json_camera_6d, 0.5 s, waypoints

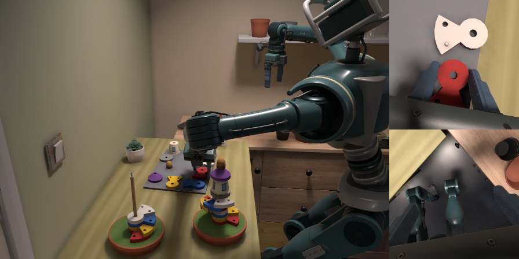R 331 -201 1409, 1 93 38, 59 -31 74, 110. L 29 146 1282, 10 64 76, 98 7 -19, 43. Base. Camera 649, -1 -93 -38
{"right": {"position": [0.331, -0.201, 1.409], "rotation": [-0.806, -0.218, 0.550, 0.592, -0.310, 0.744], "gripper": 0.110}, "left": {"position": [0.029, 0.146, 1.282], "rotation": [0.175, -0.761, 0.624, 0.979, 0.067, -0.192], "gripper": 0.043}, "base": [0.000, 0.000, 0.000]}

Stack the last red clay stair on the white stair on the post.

{"right": {"position": [0.331, -0.201, 1.409], "rotation": [-0.806, -0.218, 0.550, 0.592, -0.310, 0.744], "gripper": 0.110}, "left": {"position": [-0.008, 0.061, 1.187], "rotation": [-0.342, -0.742, 0.577, 0.924, -0.154, 0.350], "gripper": 0.034}, "base": [0.000, 0.000, 0.000]}
